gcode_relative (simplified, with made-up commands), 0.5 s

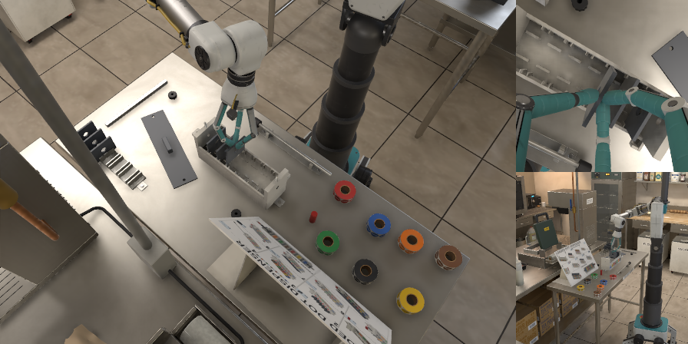R 405 -171 131, 21 1 -98, -19 -98 -5, 1, tips 0 -10 199, 4 4 199, -4 4 199. Base. Camera 871 145 998, -43 -23 -88, -49 87 1

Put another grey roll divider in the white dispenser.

G91 G1 X-2.0 Y-0.1 Z-7.6 A0.3 B1.2 C0.0 S0.0
